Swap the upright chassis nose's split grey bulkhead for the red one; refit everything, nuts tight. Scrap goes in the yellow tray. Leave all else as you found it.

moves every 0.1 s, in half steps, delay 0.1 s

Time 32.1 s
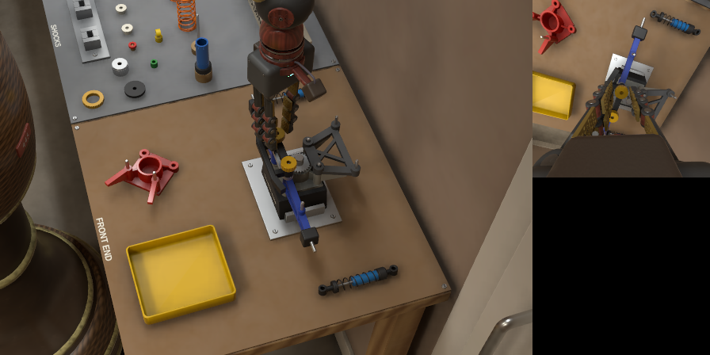C555 R507759461501600500584500554031e427621473

R497498497500614497500
R496496499500614500500
R497496500500612500500
R499496499500612500500
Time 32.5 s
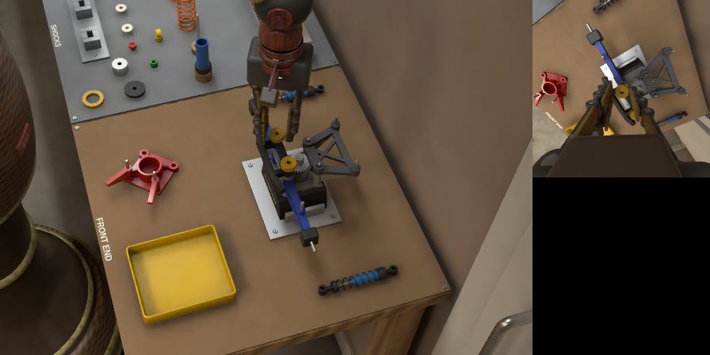C555 R507759461501600500596499473031e427621472

R499498499500612500500
R497496497500614500500
R496496499500614500500
R496496499500612500500
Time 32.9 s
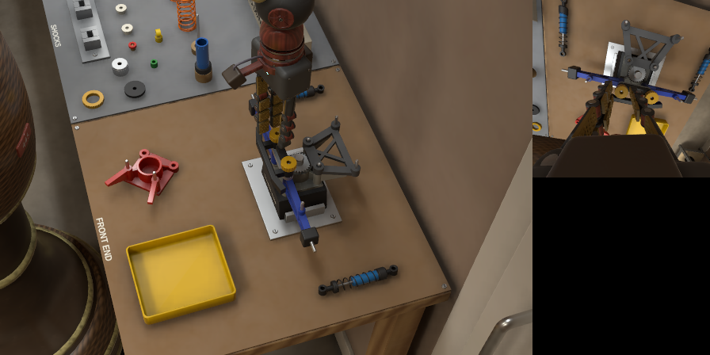C555 R507759461501600500545499411031e427621472

R497498500501612499500
R499498499501614499500
R497496497500614500500
R497496497500612500500
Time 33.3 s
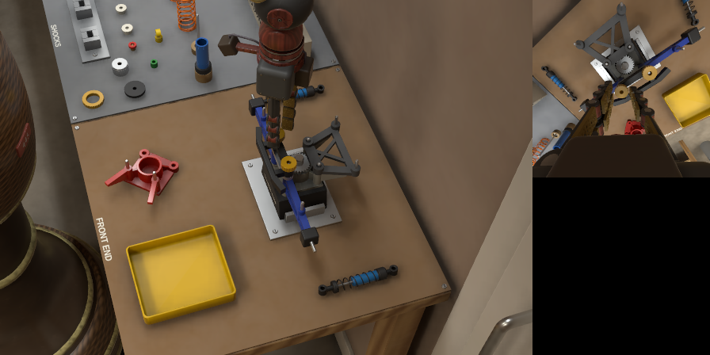C555 R507759461501600500464500407031e427621472

R499496499500612500500
R497496500500612500500
R496496499500612500500
R497498497499614499500
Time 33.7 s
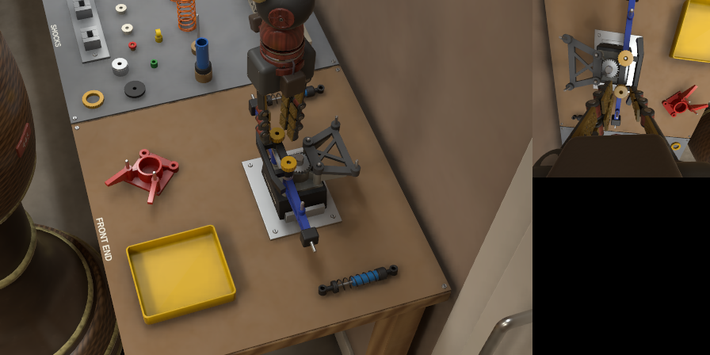C555 R507759461500600500407500464031e427621472

R497498497499614499500
R497496500501612499500
R497496500501612499500
R497496497500614500500
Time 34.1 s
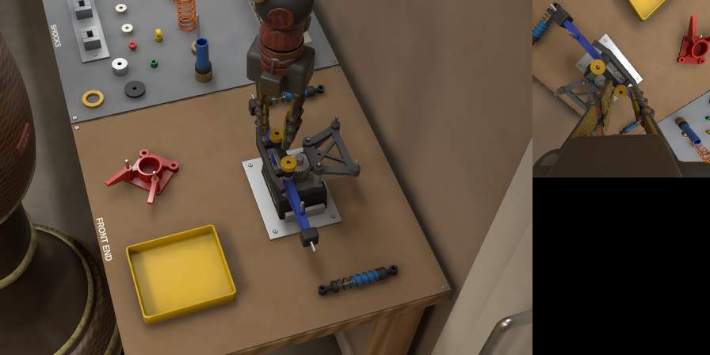C555 R507759461501600500411501545031e427621472

R497498497500614500500
R499496499500606500484
R497496500500566500500
R497496500499524499500
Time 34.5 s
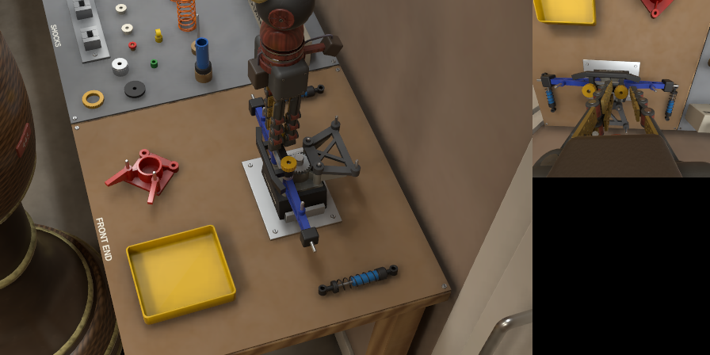C555 R507759461500600500468500595031e427621472

hold
hold
hold
hold
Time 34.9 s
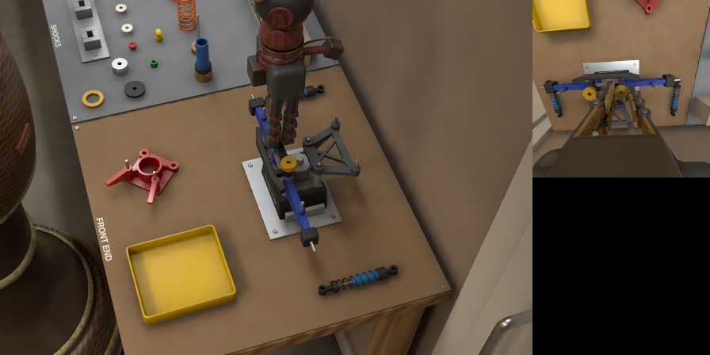C555 R507759461501600499472501596023e427621473

hold
hold
R496498499501454501490
R496496499501408501500
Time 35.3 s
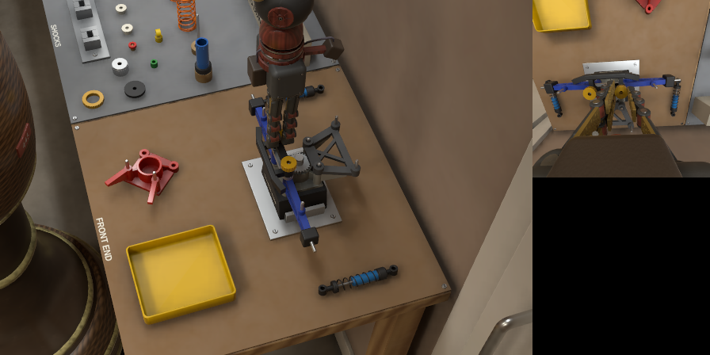C555 R507759461501600499469501595022e427621473

R496496499501388501500
R497496500501388501500
R497496500501386501500
R497496500501386501500
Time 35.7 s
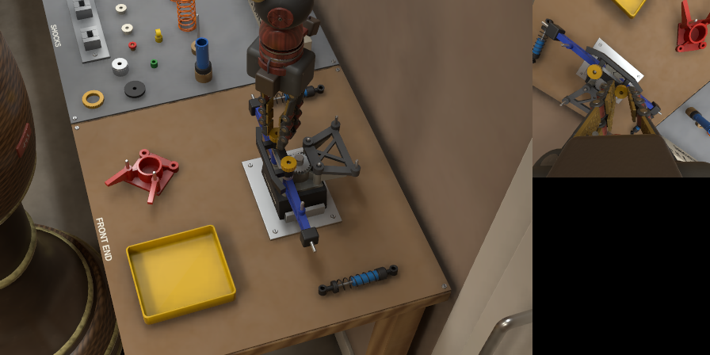C555 R507759461501600499410501543022e427621473

R497496500501386501500
R496496499501388501500
R496496499500388500500
R494496500499386501500
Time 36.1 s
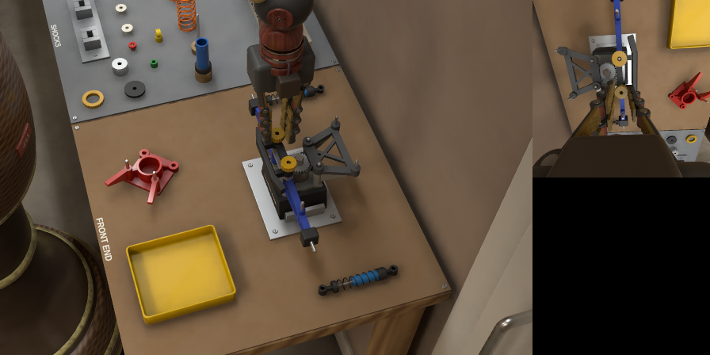C555 R507759461501600500408501461022e427621472

R494496500499386501500
R494496500500386503500
R494496500500388503500
R494496500499388501500
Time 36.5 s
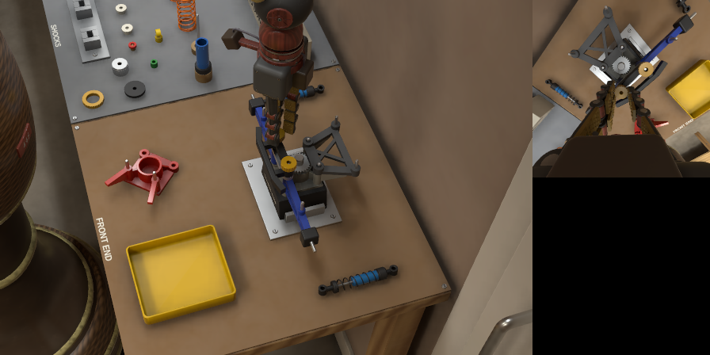C555 R507759461501600500467500405022e426621472

R494496500499386501500
R496496499499386501500
R496496499499386501500
R494496497499388501500
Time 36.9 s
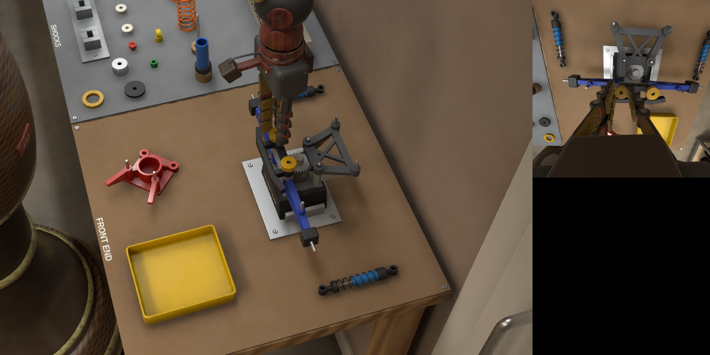C555 R507759461501600500548499412022e426621472

R494496497499388501500
R494496497499386501500
R494496497499386501500
R496496499499386501500
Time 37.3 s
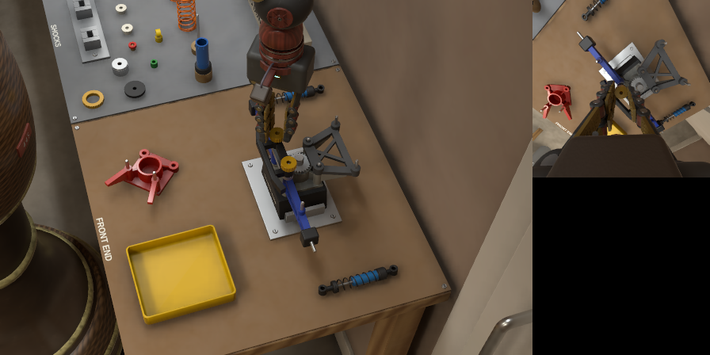C555 R507759461501600500597499477022e426621472

R496496499499388501500
R496496499499388501500
R497496497500386500500
R497496497500394500510
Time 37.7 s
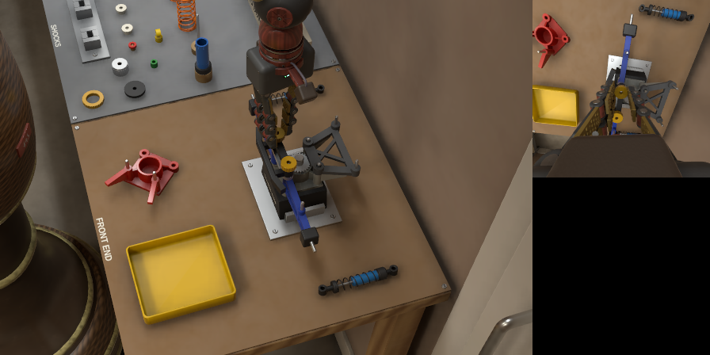C555 R507759461501600500582499557022e426621473

R497496497499434501509
R497496497499476501500
hold
R497496497500508500500
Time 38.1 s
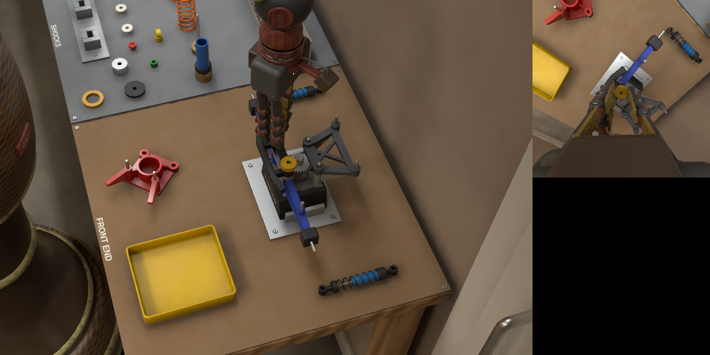C555 R507758461501600499553500585026e427621472

R499496499500548500500
R499496499500590500500
R497498500501610499500
R497498500501612499500
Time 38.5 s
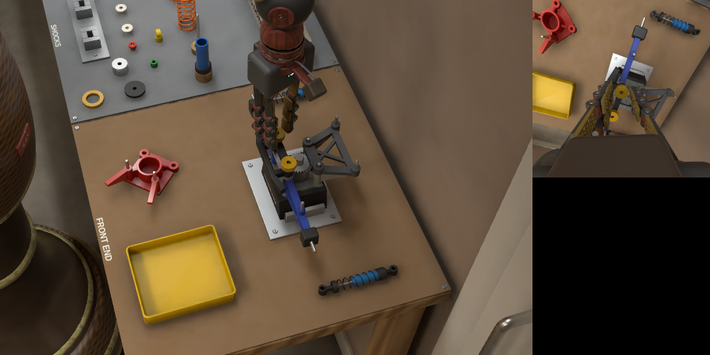C555 R507758461501600500584500554031e427621472

R497496497500612500500
R497496497500612500500
R497496497500614500500
R497496500500614500500
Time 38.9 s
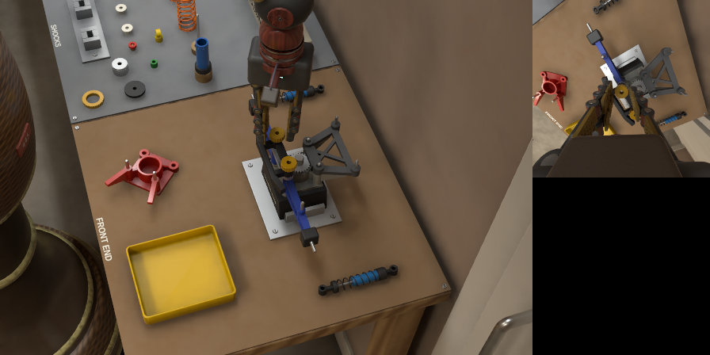C555 R507758461501600500597499474031e427621472

R499496499500612500500
R499498499500612500500
R497498497500614500500
R496496499500614500500
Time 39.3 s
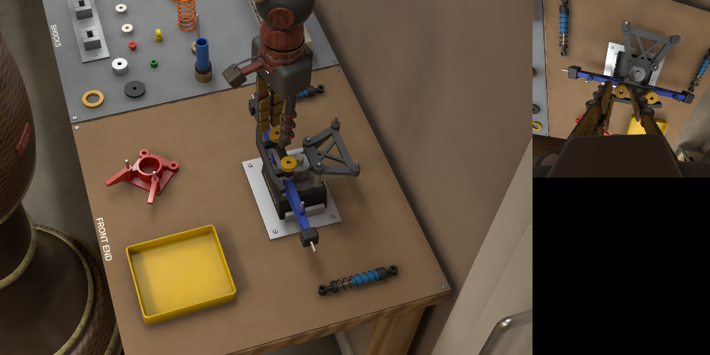C555 R507759461501600500545500411031e427621472

R496496499499612499500
R497496500499612499500
R499498499501612499500
R497496497501612499500
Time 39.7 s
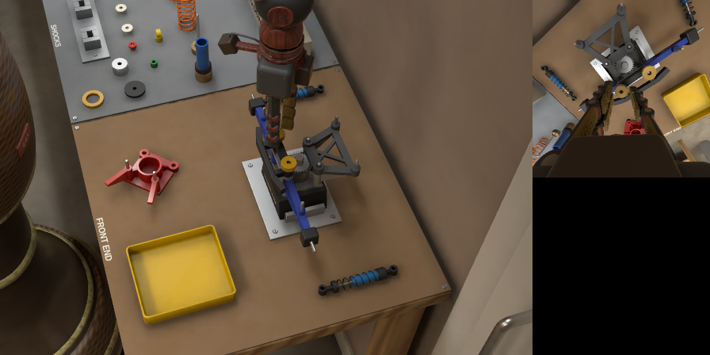C555 R507758461501600499464500407031e427621473

R497498497500614500500
R496496499500614500500
R497496500500612500500
R499496499501612499500
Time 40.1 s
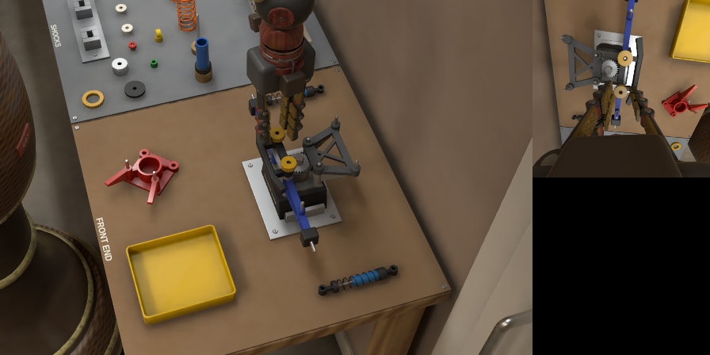C555 R507758461501600500407500464031e427621473

R499498499501614499500
R497498497500614500500
R496496499500612500500
R497496500499612499500
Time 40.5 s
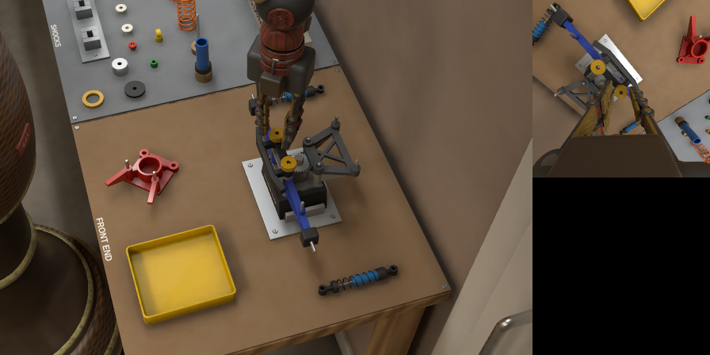C555 R507759461500600500411500545031e427621472

R497496500499612499500
R496496499500606500484
R497496497500568500500
R497498497500526500500
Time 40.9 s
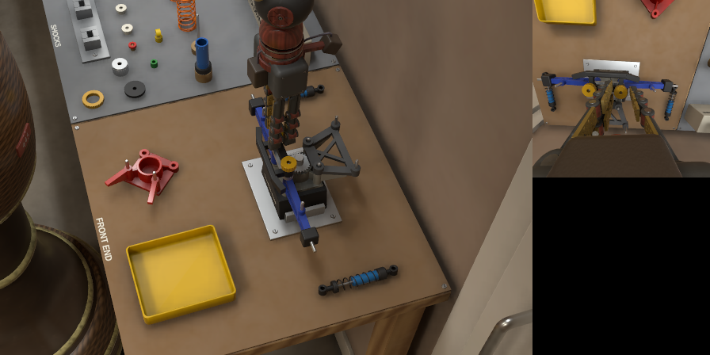C555 R507758461501600500468501595031e427621473

R499498499
hold
Re511500497
hold
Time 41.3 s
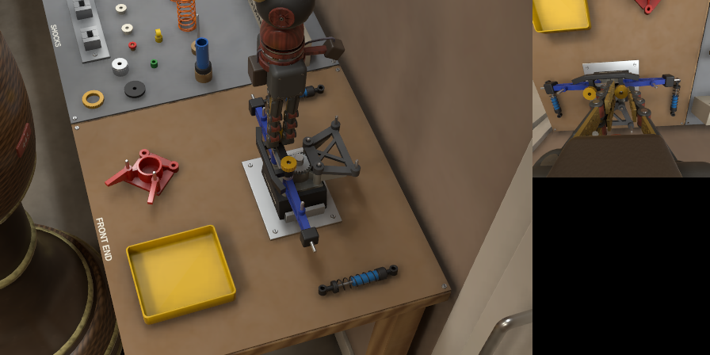C555 R507759461500600499472501596023e427621472

hold
hold
R496496499501500499490
R496496499501492499500
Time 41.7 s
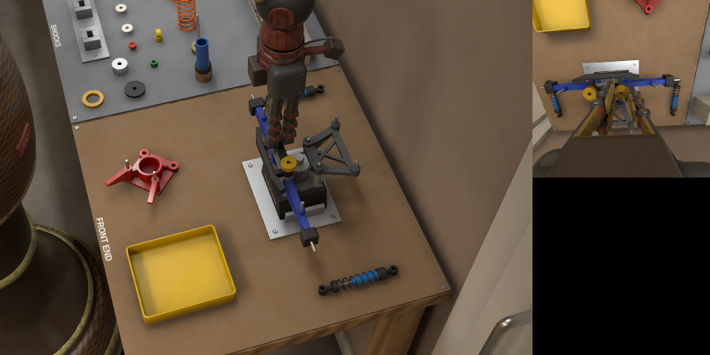C555 R507759461501600500472501596022e427621472

R497496500500454500500
R497496500500412500500
R497496500500390500500
R497496500500386500500
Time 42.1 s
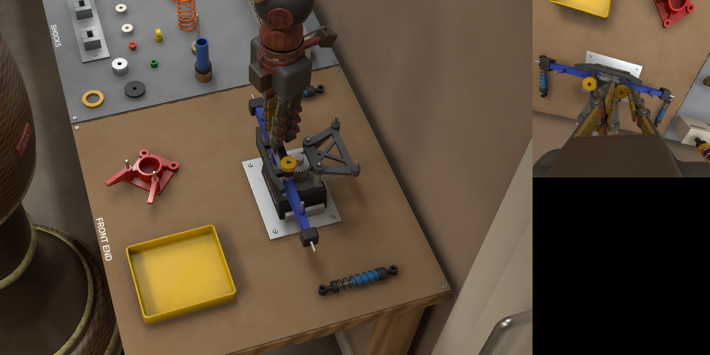C555 R507759461501600500435501576022e427621472

R497496500500386500500
R497496500500386500500
R497496500500386500500
R496496499500388500500
